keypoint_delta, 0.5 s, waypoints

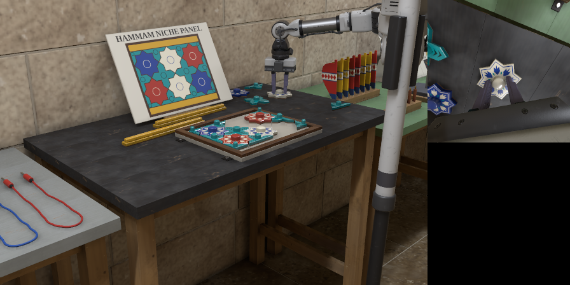R 241 478 1889, 0 100 0, 96 0 -29, 32. Base. Camera 504, -1 34 94, 100 2 0

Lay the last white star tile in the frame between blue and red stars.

R498475496508499498493499502 B500500500
